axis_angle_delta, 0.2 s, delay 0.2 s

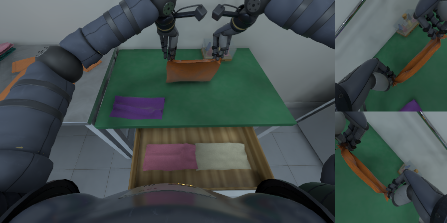R 596 -206 946, -16 -4 -99, 96 23 -17, 0, tips 14 38 122, 21 50 125, 3 54 124, -13 47 122, -27 49 110. L 594 -17 945, -16 3 -99, -97 20 16, 0, tips 19 -50 119, 22 -57 127, 5 -39 121, -12 -47 122, -28 -83 110. Base. Head 0 57. Camera 120 0 1264, 54 0 -84, 0 -100 0

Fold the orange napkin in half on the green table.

right position: -6.7 -0.8 1.9; rotation: -0.20 0.98 -0.01 5.0; thumb: 0.6 3.3 -1.8; index: -0.3 -2.4 -1.3; middle: 0.1 -0.8 -0.4; ring: 0.0 0.1 0.0; little: 0.0 0.1 0.0
left position: -6.7 -0.7 1.9; rotation: 0.24 0.97 0.01 5.5; thumb: 0.2 -2.3 -1.5; index: -0.3 3.1 -1.5; middle: 0.0 0.3 -0.2; ring: 0.0 0.0 0.0
base: 0.0 0.0 0.0
